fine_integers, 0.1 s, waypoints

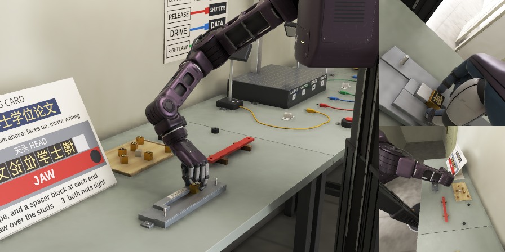R 349 -46 837, 0 0 -100, -77 64 0, 15, tips 13 20 104, 13 59 105, 5 36 61, -8 34 55, -18 33 50. Base. Camera 489 1350 1448, -8 -95 -31, -100 8 3
34943,-4589,83663,13279,-28444,-21,1455,1303,2034,10419,1255,5896,10550,524,3603,6133,-825,3384,5478,-1779,3285,4952,0,0,0

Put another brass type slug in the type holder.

35420,-5346,86278,13307,-28431,-17,1553,1311,1978,10420,1236,5878,10548,504,3628,6205,-827,3384,5534,-1768,3286,5018,4,6,1
